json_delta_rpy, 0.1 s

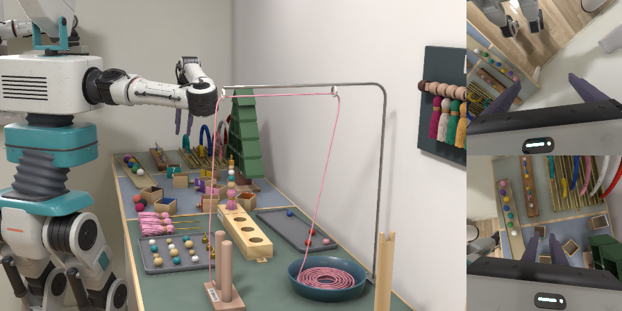R 342 -329 167, 30 25 -92, 31 -94 -15, 27. L 420 180 289, 0 0 -100, 0 100 0, 128. Base. Camera -1427 -1182 548, 91 34 -23, 35 -94 0

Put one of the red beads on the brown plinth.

{"right": {"position": {"x": -14.8, "y": -19.5, "z": 3.4}, "rotation": {"roll": 0.4, "pitch": 0.6, "yaw": -2.0}}}
